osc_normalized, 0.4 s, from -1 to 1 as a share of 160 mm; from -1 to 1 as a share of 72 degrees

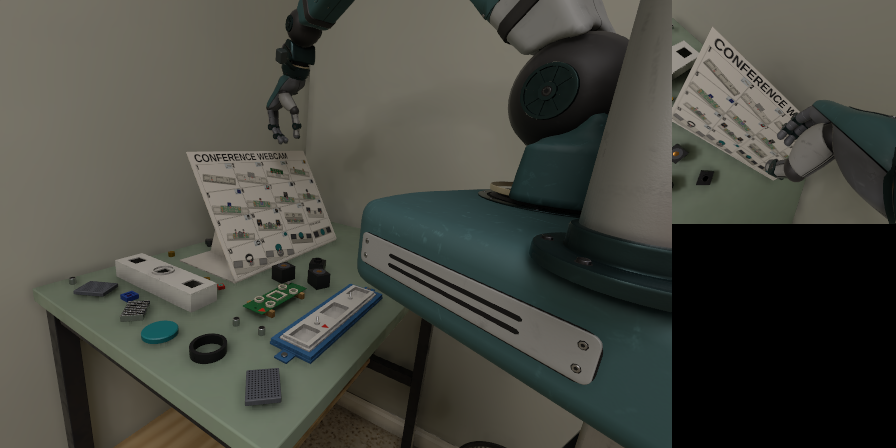R 675 8 1113, -24 -21 -95, 91 29 -30, 36, tips 15 21 124, 21 72 125, 4 72 125. Base. Camera -107 387 1133, 79 -55 -26, -55 -83 8

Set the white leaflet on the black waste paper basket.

[0.511, 0.207, -0.050, -0.012, -0.041, 0.074, 0.25, 0.000, 0.000, 0.000, 0.000, 0.000, 0.000, 0.000, 0.000, 0.000, 0.000, 0.000, 0.000]
